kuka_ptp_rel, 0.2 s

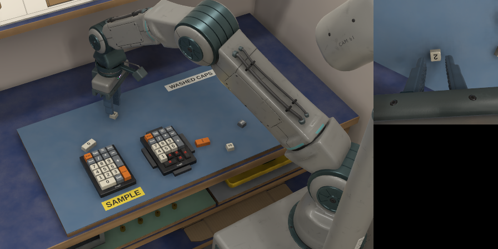R joints -28 51 -13 76 13 54 -24, 643 217 57, 1 1 -100, -59 81 0, 28. Torso joints 516. Camera -366 642 1104, 58 -38 -72, -52 -85 3

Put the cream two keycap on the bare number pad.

PTP_REL {A1 0.05, A2 0.17, A3 0.06, A4 -0.02, A5 0.01, A6 -0.16, A7 -0.02}
